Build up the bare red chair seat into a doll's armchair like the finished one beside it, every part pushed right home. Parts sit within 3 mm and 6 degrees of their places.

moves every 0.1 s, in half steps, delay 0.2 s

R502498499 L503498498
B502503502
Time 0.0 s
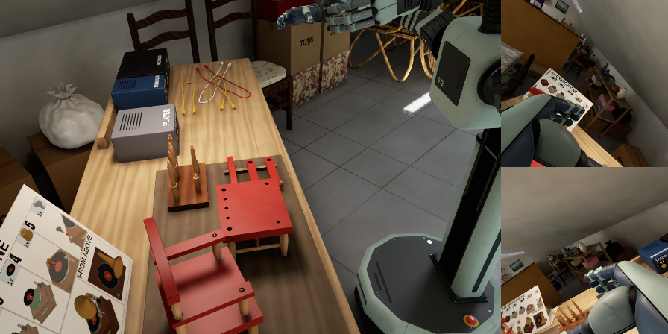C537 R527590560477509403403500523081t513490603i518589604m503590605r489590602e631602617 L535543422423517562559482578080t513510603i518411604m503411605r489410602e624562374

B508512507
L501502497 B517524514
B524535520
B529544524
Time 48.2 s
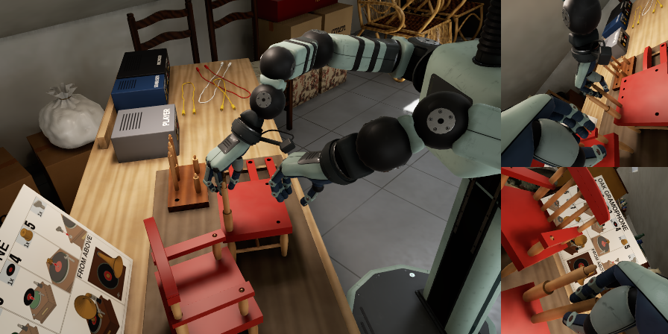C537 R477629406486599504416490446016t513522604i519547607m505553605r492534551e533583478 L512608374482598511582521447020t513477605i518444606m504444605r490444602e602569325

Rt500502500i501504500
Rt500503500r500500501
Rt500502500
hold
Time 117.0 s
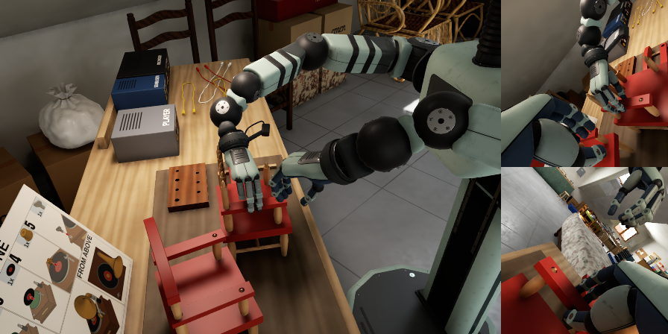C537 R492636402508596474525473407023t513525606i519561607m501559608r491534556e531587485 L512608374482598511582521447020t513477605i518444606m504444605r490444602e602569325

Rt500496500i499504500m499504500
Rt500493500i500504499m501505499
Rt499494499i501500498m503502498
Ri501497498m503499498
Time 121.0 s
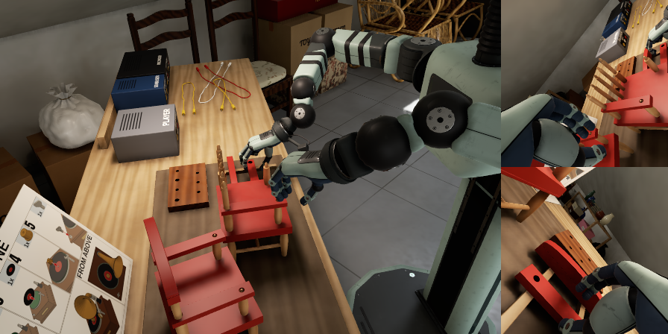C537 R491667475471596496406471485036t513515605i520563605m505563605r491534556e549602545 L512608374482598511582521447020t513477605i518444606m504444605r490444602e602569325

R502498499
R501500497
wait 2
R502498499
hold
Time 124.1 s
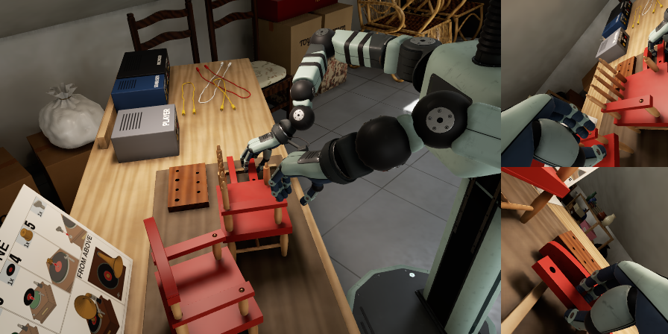C537 R491667474472596494406471483021t513527605i519560607m501559608r491534556e549603545 L512608374482598511582521447020t513477605i518444606m504444605r490444602e602569325

R498422471500462500500
R497432469500460500500
R497438469500460500500e504486502
R498442471501460502500
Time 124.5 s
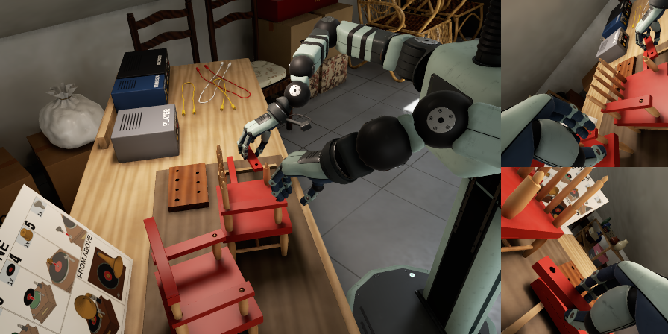C537 R490650467474596487413471460021t513527605i519560607m501559608r491534556e551595547 L512608374482598511582521447020t513477605i518444606m504444605r490444602e602569325

R497442469501460502500
R497440469500460500500
R499442468500462500500
R499444468500462500500
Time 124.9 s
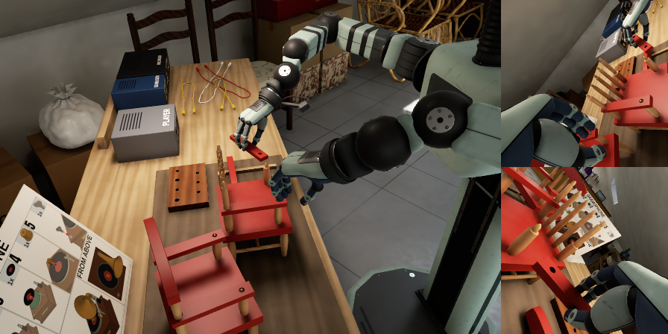C537 R489638460478596481429471436021t513527605i519560607m501559608r491534556e552592547 L512608374482598511582521447020t513477605i518444606m504444605r490444602e602569325

R497446469500460500500
R497448469500460500500
R499452468500460500500
R499454468500462500500
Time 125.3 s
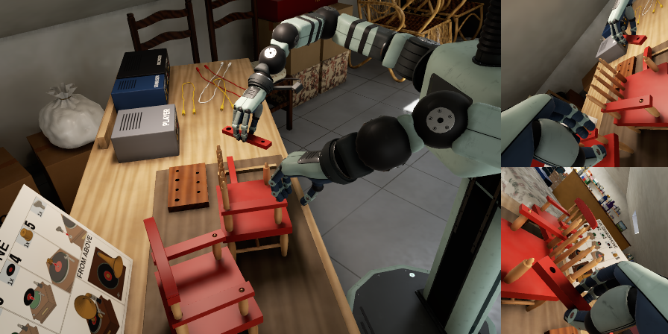C537 R488626454485596476450471418021t513527605i519560607m501559608r491534556e549587543 L512608374482598511582521447020t513477605i518444606m504444605r490444602e602569325

R499456468502462499500
R496460467500460500500e469482446
R496466467500462500500
R498472466499462498500
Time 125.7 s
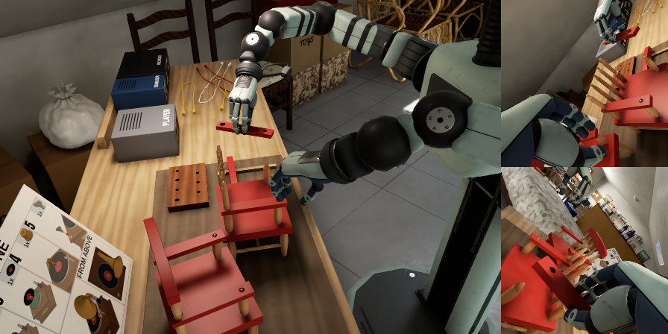C537 R488617447492596473475472407021t513527605i519560607m501559608r491534556e544581535 L512608374482598511582521447020t513477605i518444606m504444605r490444602e602569325

R499478468500460500500
R499488468502460499500
R497494469502464499500
R499506475500472500500
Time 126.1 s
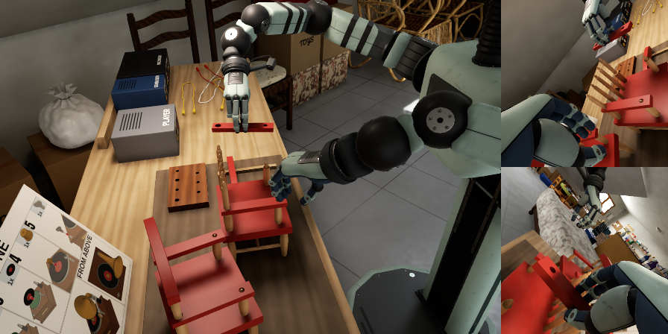C537 R487611440500596472502472404021t513527605i519560607m501559608r491534556e538576522 L512608374482598511582521447020t513477605i518444606m504444605r490444602e602569325

R502516485500480500500
R502514496
R503506501
R504500502498500501500
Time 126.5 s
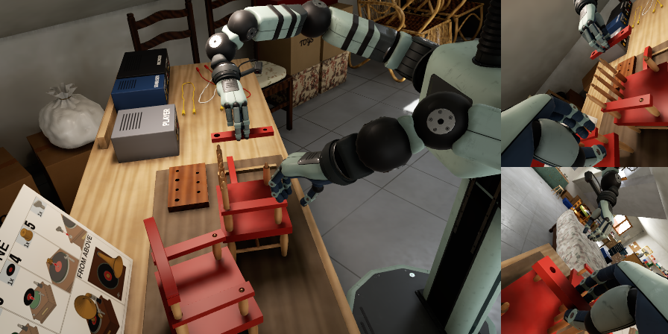C537 R486613435506596474520473406021t513527605i519560607m501559608r491534556e535574509 L512608374482598511582521447020t513477605i518444606m504444605r490444602e602569325

hold
R502500503
R502508503499500498500
R501514506496502498500
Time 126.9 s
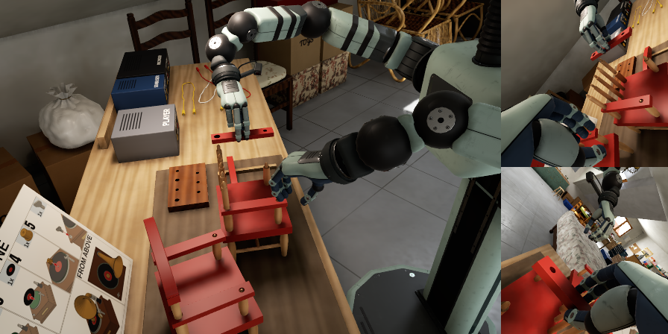C537 R486613435506596473520473406021t513527605i519560607m501559608r491534556e535574509 L512608374482598511582521447020t513477605i518444606m504444605r490444602e602569325

R501520506
R503524505497500499500
R504530502
R503536501
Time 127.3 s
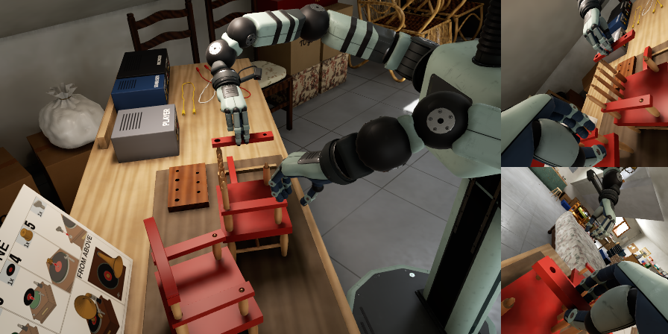C537 R486617435507596472519471406021t513527605i519560607m501559608r491534556e535576510 L512608374482598511582521447020t513477605i518444606m504444605r490444602e602569325

R503544501
R501546502
R502542503
R502534503
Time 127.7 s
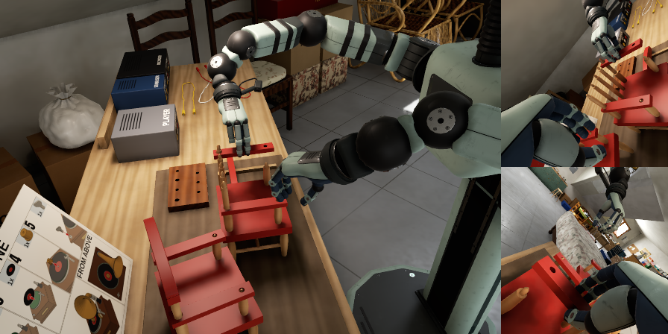C537 R486625435507595471520470407021t513527605i519560607m501559608r491534556e534580511 L512608374482598511582521447020t513477605i518444606m504444605r490444602e602569325

R502520503
hold
R503500501
hold
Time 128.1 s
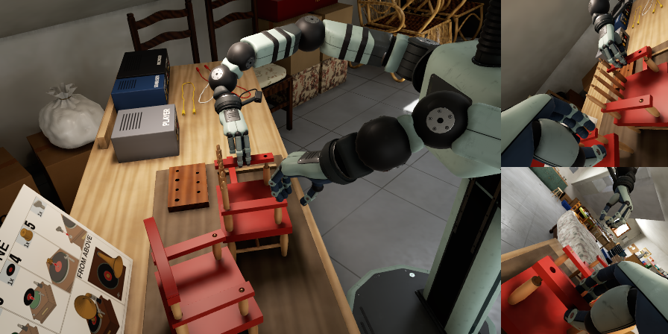C537 R486632436507595471520470407021t513527605i519560607m501559608r491534556e533584512 L512608374482598511582521447020t513477605i518444606m504444605r490444602e602569325

hold
hold
R504498502
hold
hold
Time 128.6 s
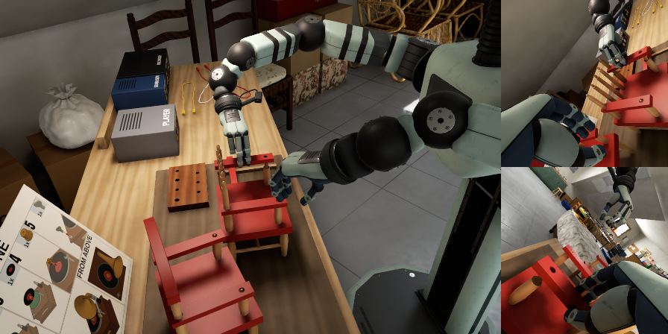C537 R486632435507595471520470407021t513527605i519560607m501559608r491534556e533584512 L512608374482598511582521447020t513477605i518444606m504444605r490444602e602569325

hold
hold
R503500501501502502500
R504504500
R504508500
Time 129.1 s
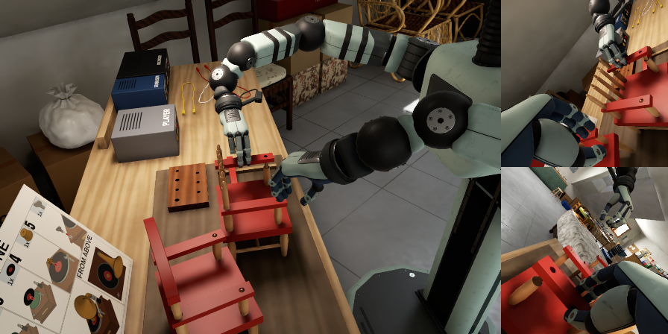C537 R486632435507595471520470407021t513527605i519560607m501559608r491534556e533584512 L512608374482598511582521447020t513477605i518444606m504444605r490444602e602569325

R503510501
R501510502
R503510501
R504510502
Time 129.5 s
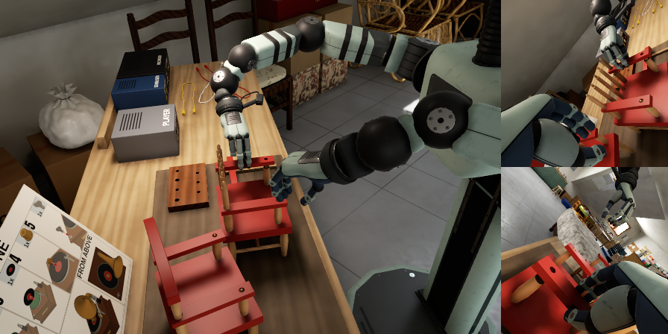C537 R486634435506596471519471406021t513527605i519560607m501559608r491534556e533585513 L512608374482598511582521447020t513477605i518444606m504444605r490444602e602569325

R504510502
R502510503
hold
hold
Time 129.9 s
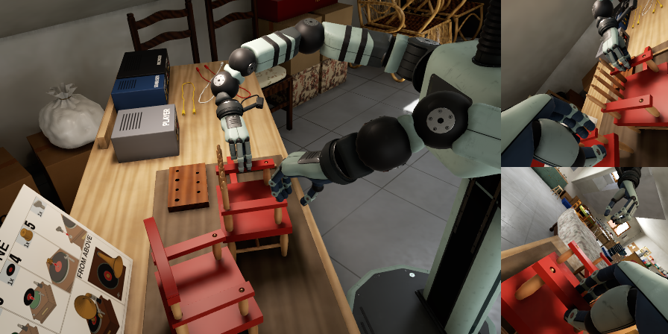C537 R487636435506596471519471406021t513527605i519560607m501559608r491534556e533586513 L512608374482598511582521447020t513477605i518444606m504444605r490444602e602569325

R503500501t498501500
Rt499500500i500498500m500498500
Rt500501500i500501500m500501500
Rt500501500
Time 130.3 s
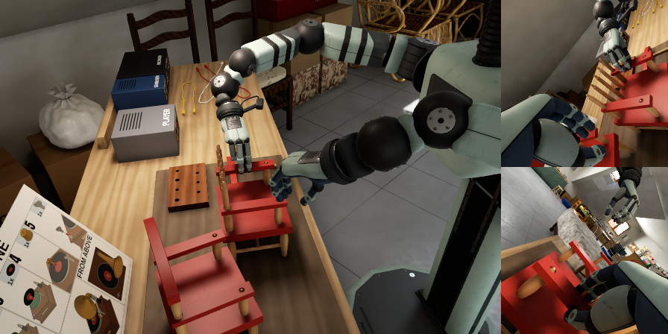C537 R486636435506596471519471406021t513526605i519560607m501559608r491534556e533586513 L512608374482598511582521447020t513477605i518444606m504444605r490444602e602569325

Rt500500499i500502500
Rm500501500
Rt500498500i500502500m499502500
Rt500494500i500504499m500505499
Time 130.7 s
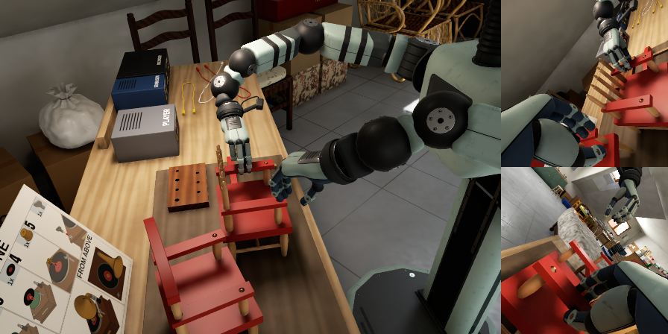C537 R486637435506596472519471406024t513525605i519562607m501561608r491534556e533586513 L512608374482598511582521447020t513477605i518444606m504444605r490444602e602569325

Rt500493500i500502499m502503498
Ri501499499m503500498
Ri501497499m503497498
Ri501497499m503497499
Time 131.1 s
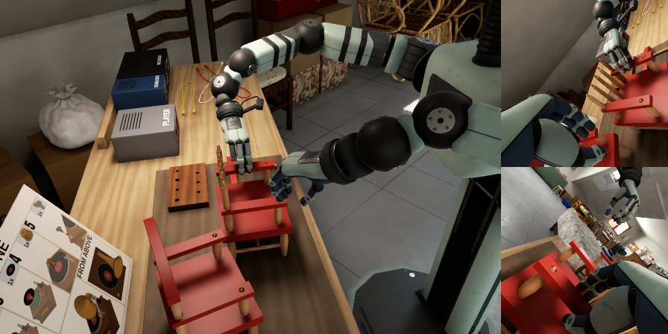C537 R486637435506596472519471406032t513520605i519565606m502564607r491534556e533586513 L512608374482598511582521447020t513477605i518444606m504444605r490444602e602569325

Rm502498499
Ri500499500
hold
hold
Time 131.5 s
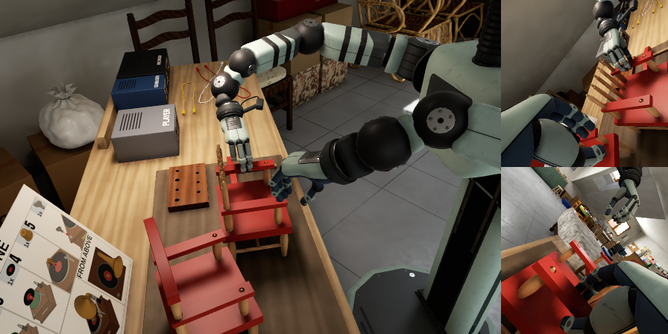C537 R486637435506596471519471406031t513518605i520561605m505561605r491534556e533586513 L512608374482598511582521447020t513477605i518444606m504444605r490444602e602569325

R506482510500508500500t500498500i500502500m500502500e503502517
R513466520500518500500t500496500i500503500m500504500e512502542
R520464532500530500500i500503500
R525476541500536500500
R523488545500540500500
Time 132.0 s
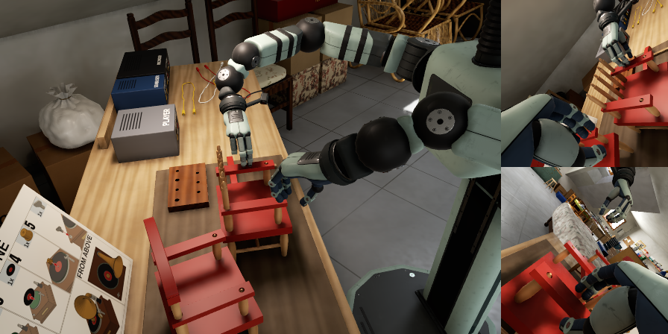C537 R488632438504596471511471405035t512516605i520563606m505563605r491534556e534587518 L512608374482598511582521447020t513477605i518444606m504444605r490444602e602569325

R518496541500540500500
R510504536500540500500
R505510535498540501500
R499518533498538501500
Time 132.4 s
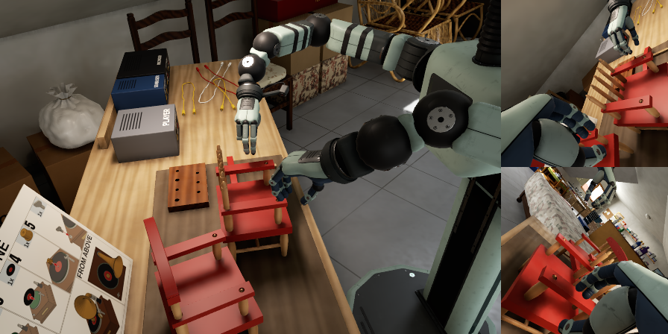C537 R491631446495596471483471406038t512514605i520564606m505565605r491534556e541589534 L512608374482598511582521447020t513477605i518444606m504444605r490444602e602569325

R495522534500540500500
R491524531500540500500
R487526529500540500500
R485530528501540502500
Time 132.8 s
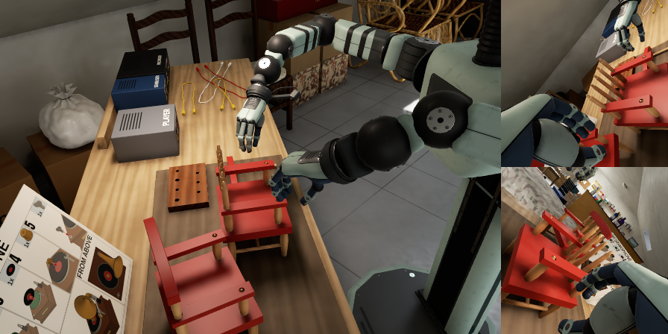C537 R490635453487595473457470415038t512514605i520564606m505565605r491534556e548592543 L512608374482598511582521447020t513477605i518444606m504444605r490444602e602569325

R484532527501540502500
R482532528500540500500
R482532528500540500500e497522499
R481532526500540500500e494518494
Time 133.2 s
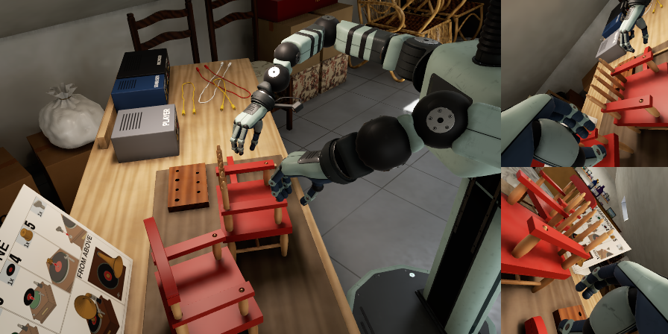C537 R486641459479595478434470431038t512514605i520564606m505565605r491534556e550594546 L512608374482598511582521447020t513477605i518444606m504444605r490444602e602569325

R481534526500540500500e488514491
R480534524498540501500
R481538526498540501500
R481540526500540500500
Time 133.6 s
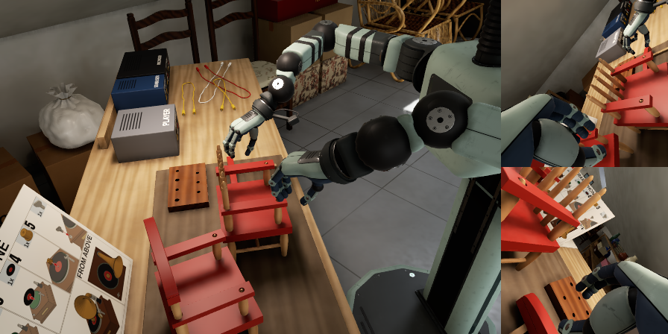C537 R482648465474595485417470453038t512514605i520564606m505565605r491534556e550597545 L512608374482598511582521447020t513477605i518444606m504444605r490444602e602569325

R481540523500538500500
R485542521501530502500
R489540516501522502500
R495526508500512500500
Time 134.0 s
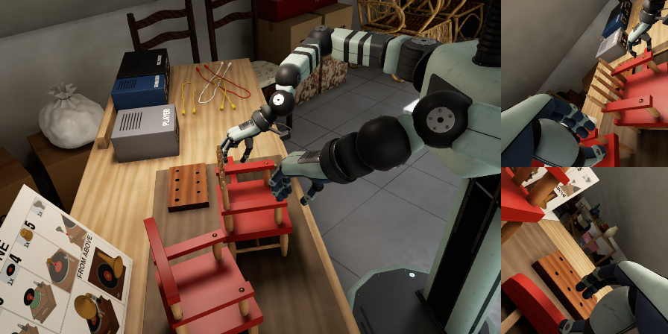C537 R477657470470595492407470478038t512514605i520564606m505565605r491534556e546600542 L512608374482598511582521447020t513477605i518444606m504444605r490444602e602569325

R501508502
hold
hold
R501516502t500505500i500496500m500496500
R501534502t500506500i500494500m500495500
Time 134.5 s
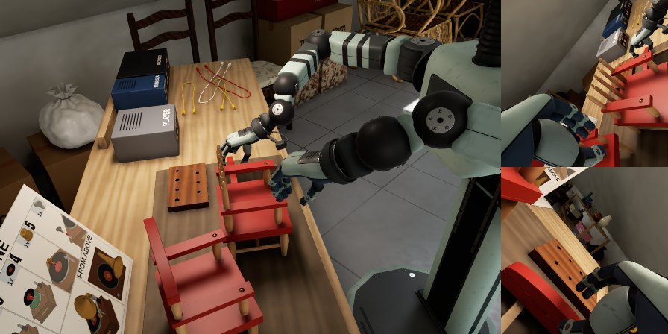C537 R476662472470595495406469485038t512514605i520564606m505565605r491534556e545602540 L512608374482598511582521447020t513477605i518444606m504444605r490444602e602569325

R503538501m500495500
R502532499i500498500m500499500
R502518499t501508498i499496499m500496499r500500498
Rt500501500i500499500m500499500r501500500
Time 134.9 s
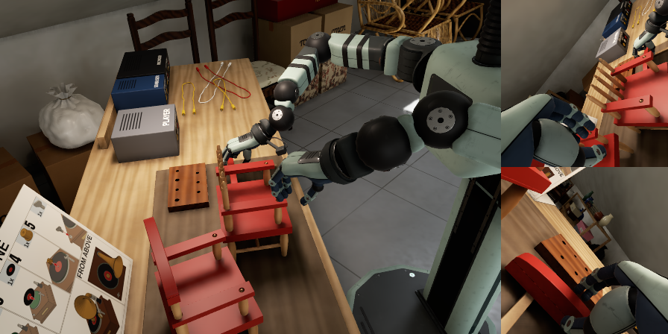C537 R476667472470595495406469485028t512519605i520559606m505560605r491534556e545604539 L512608374482598511582521447020t513477605i518444606m504444605r490444602e602569325

R503498501m500499500
Rr500500501
Rt500505500i498497500m498496500
Rt501508500i499496500m498495499
Ri499496500m498495499
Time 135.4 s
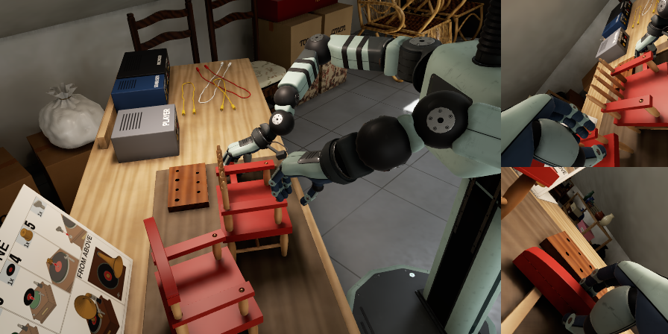C537 R476670472470595495406469485024t513521604i520558606m505558605r492534556e545605539 L512608374482598511582521447020t513477605i518444606m504444605r490444602e602569325

Rt501505500i500495499m500495499
Rt501509499i499494499m500495499
Rt501512498m500495499
Rt501514497m500495499
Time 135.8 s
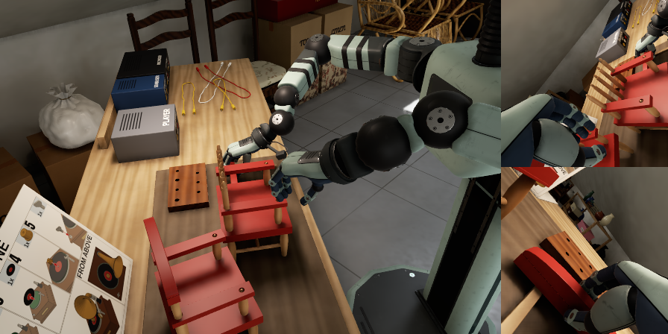C537 R476670472470595495406469485016t513526605i519555606m503555605r491534556e545605539 L512608374482598511582521447020t513477605i518444606m504444605r490444602e602569325

Rt500513497
Rt499511497
Rt499509497
hold
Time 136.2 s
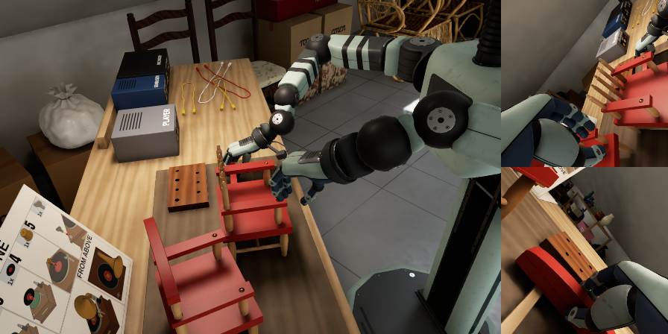C537 R476670472470595495406469485014t513528606i518555606m503554606r491534556e545605539 L512608374482598511582521447020t513477605i518444606m504444605r490444602e602569325

hold
R501480502e501498502
R503454501e503490501
R503426498
R506410494
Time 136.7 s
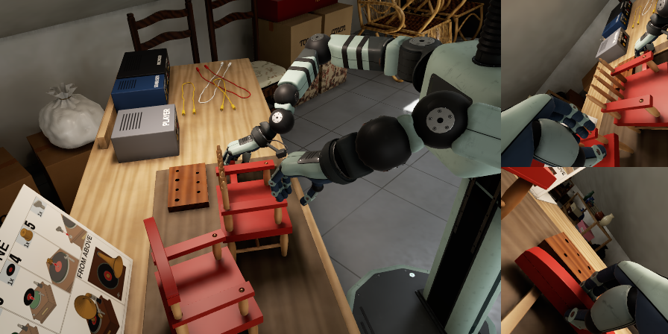C537 R476667472470595495406469485015t513527605i518554606m503554605r491534556e545605539 L512608374482598511582521447020t513477605i518444606m504444605r490444602e602569325

R506396491
R509394485502500499500
R510392475501500497500e484448470
R515396467502500496500e479446459
